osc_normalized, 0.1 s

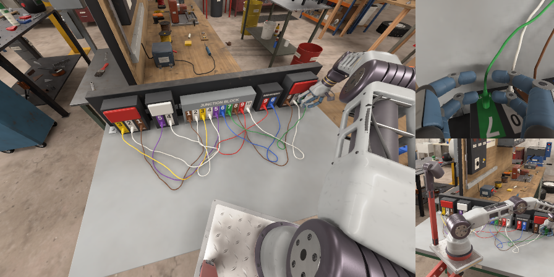R 999 -157 38, -1 19 -98, -44 88 18, 22, tips 18 -19 130, 18 18 130, -18 18 130, -18 -18 130. Base. Head 16 55. Camera 243 210 594, 55 16 -82, 28 -96 0

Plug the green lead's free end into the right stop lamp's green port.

[-0.010, -0.012, 0.039, 0.000, 0.000, 0.000, 0.64, 0.000, 0.000, 0.000, 0.000, -0.008, 0.003, 0.000, -0.008, 0.000, 0.000, 0.000, 0.000, 0.000, 0.000, 0.000, 0.000, 0.000]
